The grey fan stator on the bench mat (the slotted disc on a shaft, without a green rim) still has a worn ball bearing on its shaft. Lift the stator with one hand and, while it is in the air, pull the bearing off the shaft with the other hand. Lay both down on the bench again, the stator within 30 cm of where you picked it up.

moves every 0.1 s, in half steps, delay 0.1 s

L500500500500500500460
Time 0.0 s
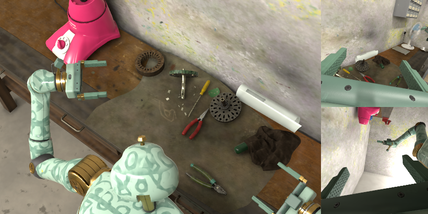C555 R541843415431508572436540434110e560895335 L421836512600507507506511401110e360885458

R499502502501500498500 L508506501501500503460
R498504506502500496500 L524518504500500504461
R495508511503500493500 L546534510501500509500
R494512515502498490500 L563548515502502512500
R494516521503498486500 L575556518503502514500
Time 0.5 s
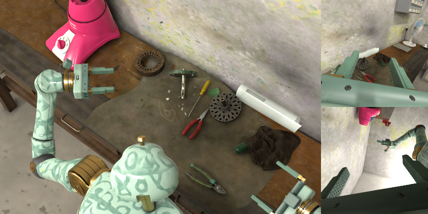C555 R540845417431510571439544434110e560895336 L430843514599513506504512401062e361885459

R492518525504500484500 L579560517504500517500
R490522529505500483500 L579562517504500517500
R490524530506498481500 L581562518504500517500
R492524531506498481500 L583564519504500517500
R492522529506498481500 L581562518504502517500e524492536
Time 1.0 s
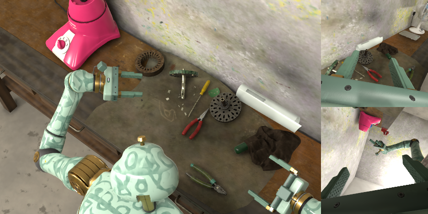C555 R538851426432518571448556436110e562893339 L452860520596528506501516401062e364883465

R490522529506498481500 L581562518502502516500e532494539
R492524531506500481500 L581562518502500516500e535492540
R492524531506500481500 L581562518504500517500e542496541
R490522529506498481500 L580562520504500517500e552500541
R490522529505498483500 L580562520503500519500e562506538
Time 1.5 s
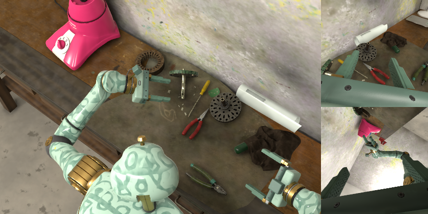C555 R535857434434526571461568438110e564892343 L475877525590542505497519402062e375882476

R492522531505500483500 L581562518504500517500
R492522529506500481500 L581562518504500517500
R493520527506498481500 L580562520504500517500
R493518523504498484500 L579560519502500516500
R494516519503500488500 L575558518502500516500
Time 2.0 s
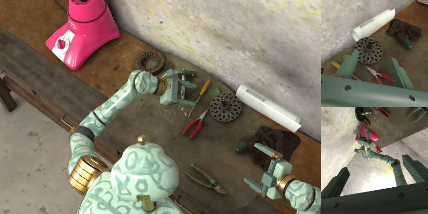C555 R533863442438533571474577441110e565891347 L496894530583556506493520402062e395884484

R496512516504500491500 L564548513503500514500
R495508511503500493500 L547534511503500510500
R496504505 L526518506502500505500
R497500501501500498500 L508506501
hold
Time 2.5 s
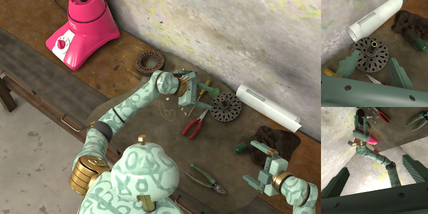C555 R532865445440535572478579443110e565891349 L507902533578562506491521403062e407884487

L500500500
hold
L500498500500500500483
L506504500
L519514501
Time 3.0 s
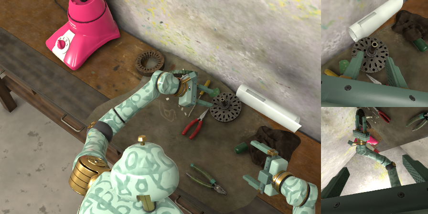C555 R532865445440535572478579443110e565891349 L508904533578562506491521403045e408884487

L529522503500498500500
L534526505
L539528505
L542530504502498501500
L535526504
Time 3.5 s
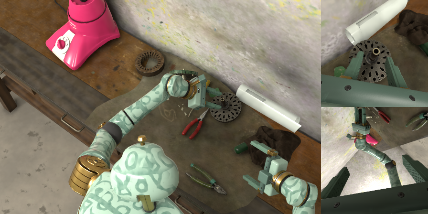C555 R532865445440535572478579443110e565891349 L517911534578562507492522403045e418885486

L528520505
L518512503
hold
hold
hold
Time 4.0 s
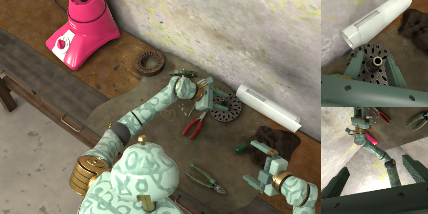C555 R532865445440535572478579443110e565891349 L522914535578562508492522403045e422886485

hold
R500500500500500500460 L500500500500500500460
R498498499500500500460 L500500500500500500460
R498498499500500500460 L501498498500500500464
R498500499500500500467 L498498499
R500500500
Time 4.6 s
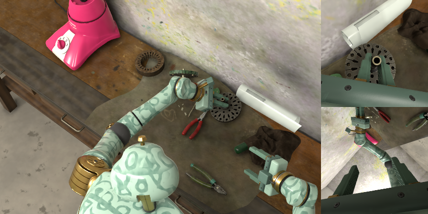C555 R532865445440535572478579443053e565891349 L522914535578562508492522403015e422886485

hold
L498494499
R498504504502500496500 L500476500
R495508511503500493500 L498454499e499490508
R493512517503498488500 L500424496502502496500
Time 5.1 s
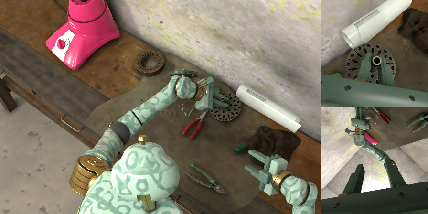C555 R532867446441536572480580444044e565891350 L522910535577563507492521403015e422884486

R492516520504498484500 L495412485498504495500
R490522529506498481500 L494412467490508494500
R489524532506498479500e494502526 L492424445481512492500
R488526534507498477500 L491444432475516492500
R488526534507500477500 L490460425471520490500
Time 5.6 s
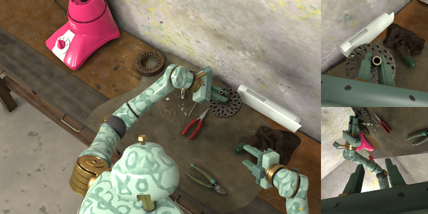C555 R530873455446542573496585448044e564891355 L520892524579560492484508402015e419880489

R490524535507500477500 L489470422471520490500
R490524535507498477500 L490474420471520492500
R489524532506498479500 L488476419469518492500e495522485
R489524532506498479500 L488474419469518492500
R492520529506500481500 L488474424471518490500
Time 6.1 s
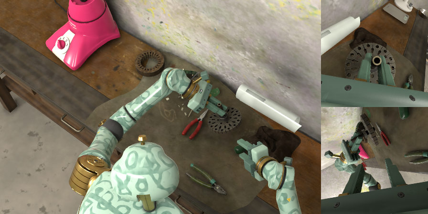C555 R527880465454548575515587453044e563890362 L518888503579549463467483407015e416884487

R493516523504500484500 L489474431473518491500
R494512515503500488500 L490480444477514493500
R496508509503498493500 L492484462484508496500
R498502504502500496500 L495488481491504496500
hold
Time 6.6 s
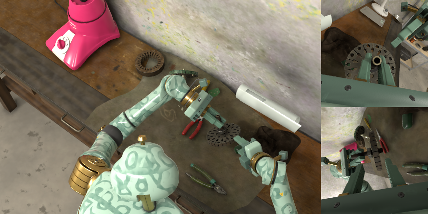C555 R526883469459550576524587456044e563890365 L516884491576539448457470415015e416887484

hold
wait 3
R497498497 L498492495
L498492495497500497500
L497492497
R499496497
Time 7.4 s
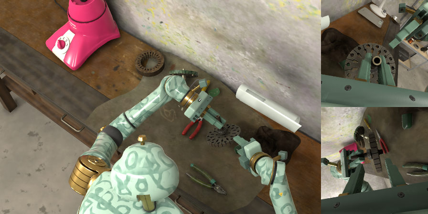C555 R526883469459550576524586456044e563890365 L516884491576538447456469415015e415888484

hold
R498500499
R492508510
R483514519
R479520526
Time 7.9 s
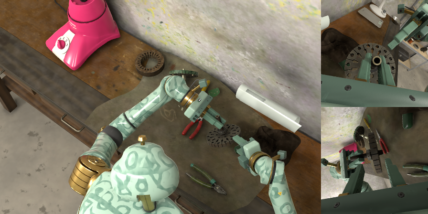C555 R524885471459550576524586456044e561890367 L516884491576538447457469415015e415888484

R478524528e478516523
R477524530e475516524
R478522528e478512523
R479520524
R484516517
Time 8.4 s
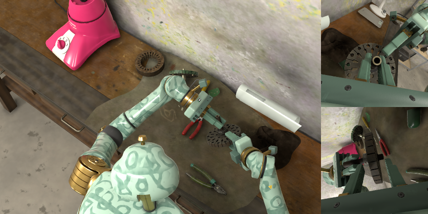C555 R519892479459550576524586456044e556894373 L516884491576538447457469415015e415888484

R492506510
R497500501
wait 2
R499498497500500500460
R499498497500500500460
R499498497501500498460
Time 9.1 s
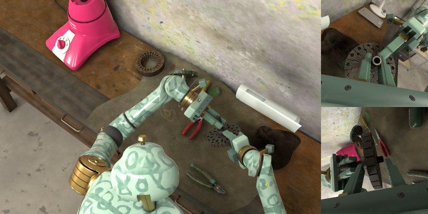C555 R518893481459550576524586456029e555894374 L516884491576538447457469415015e415888484

R499498497501500498486
hold
hold
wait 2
L498496499500500500537
hold
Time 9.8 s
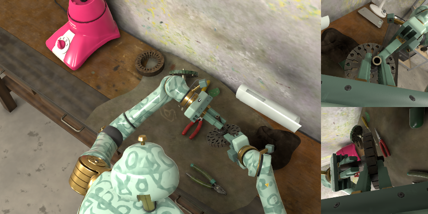C555 R518893481459550576524586456014e555894374 L516884491576538447456470415024e416888484

R499496497
hold
L500502496
L500510494
L500518489
